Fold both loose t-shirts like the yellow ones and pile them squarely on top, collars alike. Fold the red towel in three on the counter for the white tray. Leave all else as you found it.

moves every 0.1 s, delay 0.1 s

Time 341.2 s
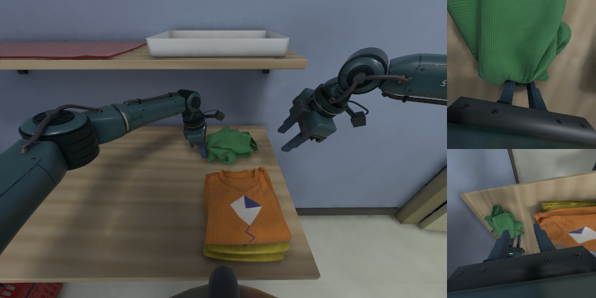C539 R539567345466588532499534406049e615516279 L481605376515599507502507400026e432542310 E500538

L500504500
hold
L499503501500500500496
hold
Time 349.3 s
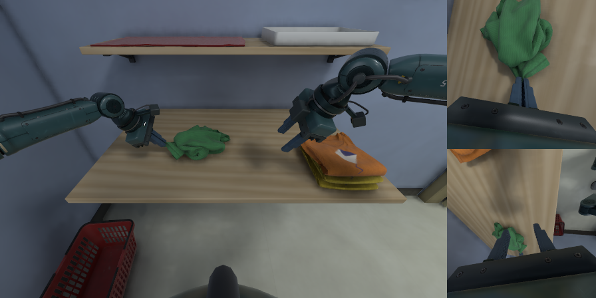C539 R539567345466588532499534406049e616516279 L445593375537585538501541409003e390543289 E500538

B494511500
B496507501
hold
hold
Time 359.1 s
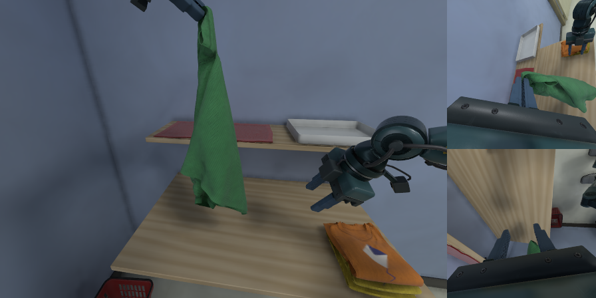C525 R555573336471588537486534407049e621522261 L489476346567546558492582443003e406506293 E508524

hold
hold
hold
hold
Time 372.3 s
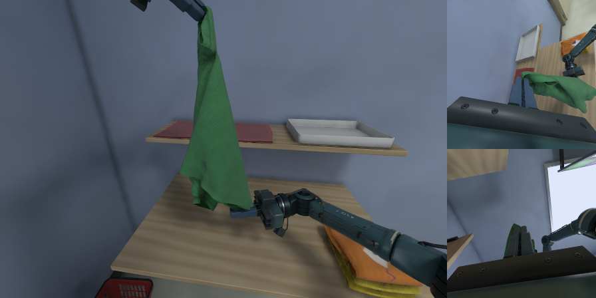C525 R504591343401505486514499401002e594574286 L489476346567546558492582443003e406506293 E508524

R505493499500503496500e512487498 L493502501500501500500
R508489499500504494500 L489503501
R510486499499505492500 L486504502499501500500
R512481499500506490500 L483506503e489506495
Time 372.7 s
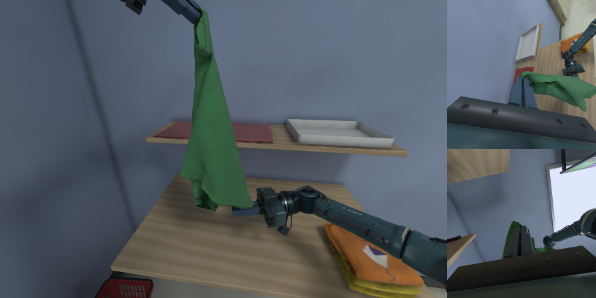C525 R506588343401510489510498401002e599570285 L486477347568546557492582443003e404508293 E508524

R513479499500507489500 L481508503499501500500
R513477499500508489500 L481510502
R512477499500508490500 L482511502499501500500
R512478499500507490500 L484513503498501500500
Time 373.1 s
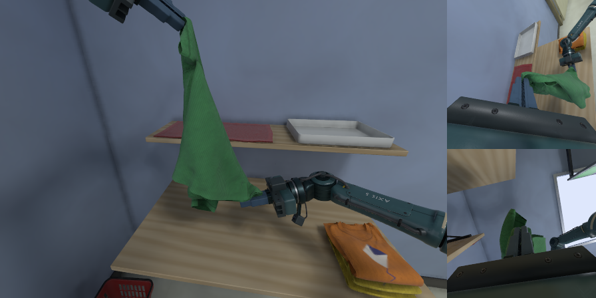C525 R511580342403526499500497400002e608558282 L478480348569547555491581442003e399511291 E508524

R511478499500506490500 L485514502
R509477500501506490500 L487514502498500500500
R508476500502506490500 L488515502498500500500
R508476499502506490500 L489516502498501500500
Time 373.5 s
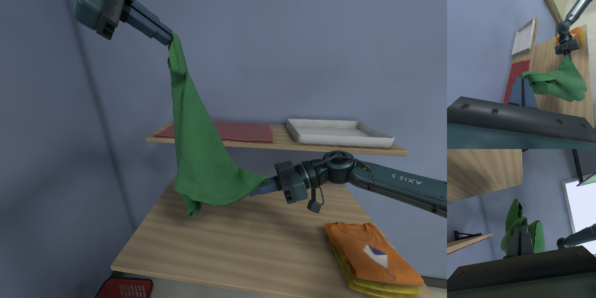C525 R516570342409540509490498401002e613546278 L472486348569548554491579440003e394516290 E508524

R507476499501506490500e502465492 L490518501498501499500
R507474500501505490500e499465493 L490521501498501499500
R506473500502505490500e498467492 L490524501497501500500
R506474499502505491500 L491526502497501500500
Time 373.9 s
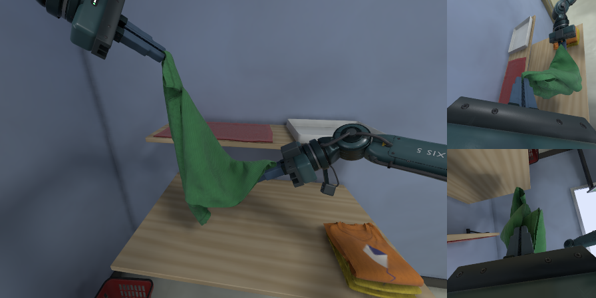C525 R519559342417552518481503402002e614531275 L467494349570549551491578438003e389521288 E508524

R506473499502505491500 L492527501497501500500
R505473500503505491500 L492528501497500500500e488512490
R505473500503505491500 L492529501497500500500
R504474500502504492500 L494529501497501500500
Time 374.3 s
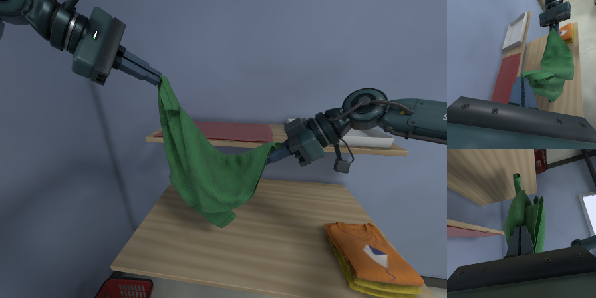C525 R521548341426562525475509404002e612519272 L464506350571552548490575434003e384527285 E508524

R504475500502504492500 L495530501497501500500
R503478500503504493500 L496530501497500500500
R501478500503503494500 L497528500497500500500
R500479500503502494500e491482496 L500527499497501501500
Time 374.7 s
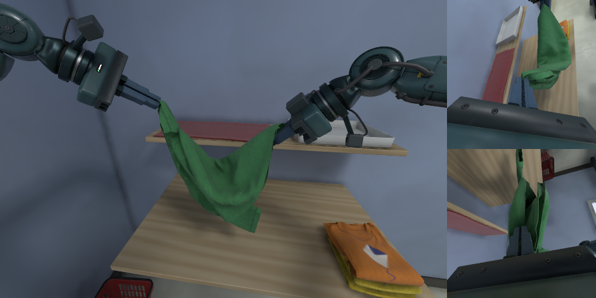C525 R523537341435569532470516406002e609510269 L461518350571553546490572431003e380533281 E508524

R500480500503502494500e490482495 L502528500497501500500
R500481500503501494500e491485496 L503528500497500500500
R500482500503500495500e491488497 L504527499497500500500
R500489500502500497500 L503516499
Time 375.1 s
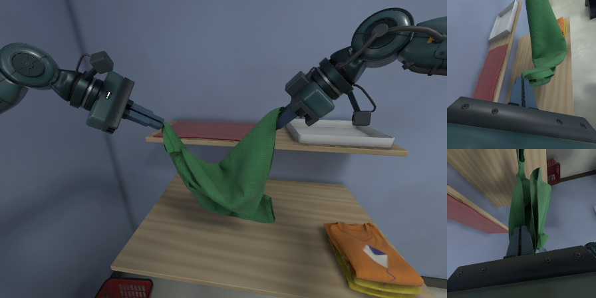C525 R523529341443573537470523407002e605503267 L462531350571556543489569428003e378537279 E508524

L501507500
hold
hold
hold
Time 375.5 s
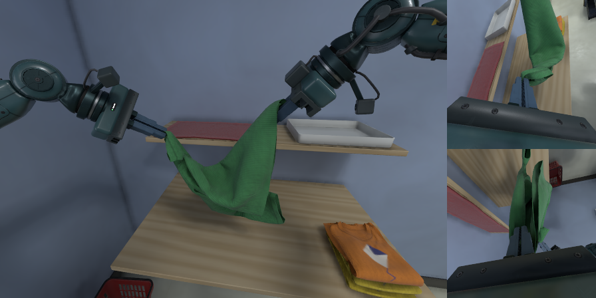C525 R523526341445574538470525408002e603501267 L463535350571556542489568427003e378539278 E508524

hold
R500492500502499497500 L504512499499501500500
R500484500504499494500 L508525498497501500500
R499480500505499493500 L510531498496500500500
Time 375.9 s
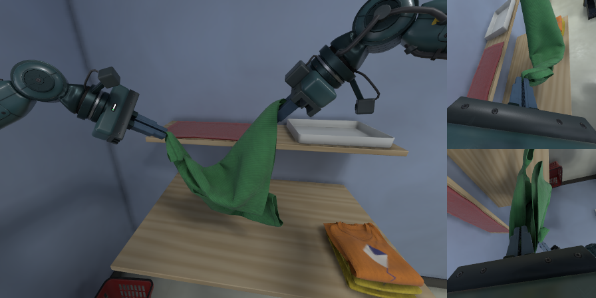C525 R523525341445575538471526408002e603501267 L463536350571557541489567427003e377539278 E508524

R499481500505498493500 L511530498497500499500
R500481500505498493500 L512530498497501500500e500505501
R500483500505498494500 L512530498497501500500e501504502
R500484500505497494500 L513528498497500500500e502502503
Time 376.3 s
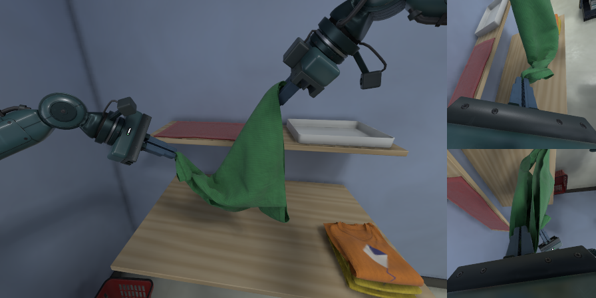C525 R523517341452577542477535409002e599496266 L468550349572558538489564424003e377542279 E508524

R500486500504497494500 L513527498497500500500
R501487500504498495500 L512525498497500500500
R500488500504498496500 L511524498497501500500
R500491500503498496500 L511521498
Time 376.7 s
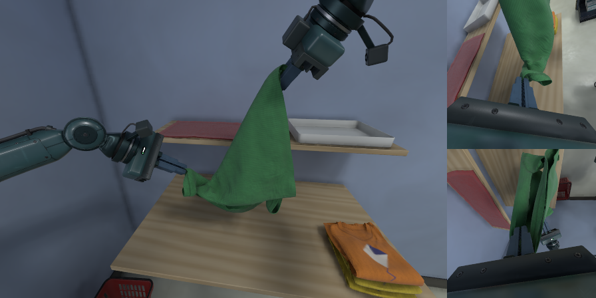C525 R523510341457578546483543411002e595493265 L473561348572560535489561421003e378543280 E508524

R500493500502498497500 L510520498499500500500
R500495500 L508517498
R500497500501499499500 L506514499499500500514
L506512499
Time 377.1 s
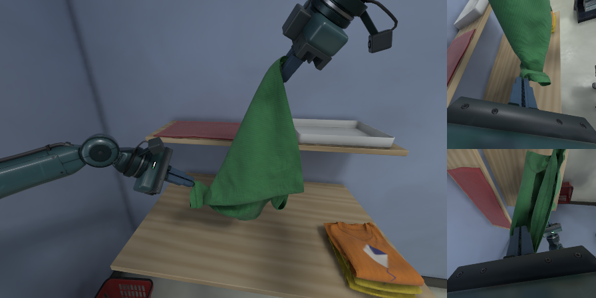C525 R523507341459578547487546412002e594492265 L478569348572560534488559420003e380546282 E508524

R500499500 L506511499500500500529
L505509499
R500499500 L503508499500500500520
L501505499
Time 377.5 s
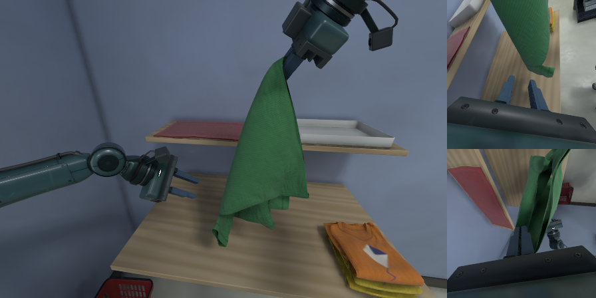C525 R523507341459578547488547412002e594492265 L480574347572560534488559420035e380547284 E508524

L498502499500500500505
L489498499501500499500
R500499500 L481495498501501499500
L476494497502501499500
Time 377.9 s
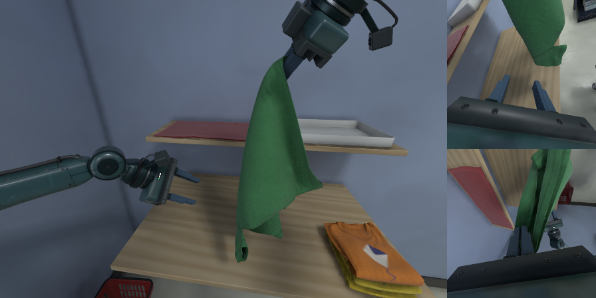C525 R523507341459578547488547412002e593492265 L479575347573560534489559420049e379548282 E508524

L475493498502501498500
L479494498
L484495499501501499500
L492498499
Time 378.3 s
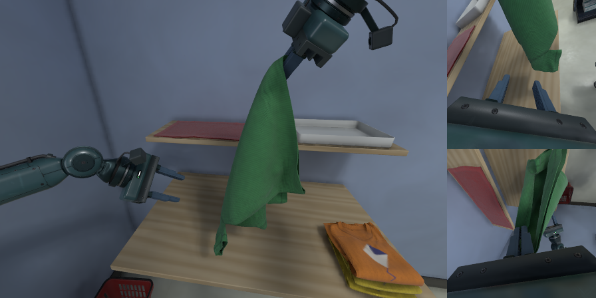C525 R523507341459578547488547412002e594492265 L469573346574557534489561422049e375548274 E508524

hold
hold
hold
L500500500
